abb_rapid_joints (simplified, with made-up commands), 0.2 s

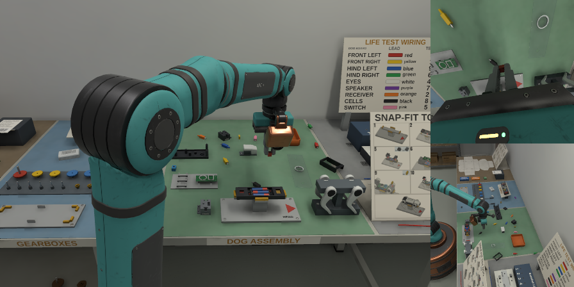R joints 16 3 101 0 76 145, 660 -169 120, 0 0 -100, 34 -94 0, 11. Camera -208 -238 616, 84 24 -48, 27 -96 0
MoveAbsJ [15.8,2.9,100.7,0.2,75.9,144.5], v10, fine, tool0;
g_MoveTo 11.3;

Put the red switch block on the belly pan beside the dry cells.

MoveAbsJ [15.5,-4.6,108.7,0.2,75.5,146.3], v400, fine, tool0;
g_MoveTo 8.5;
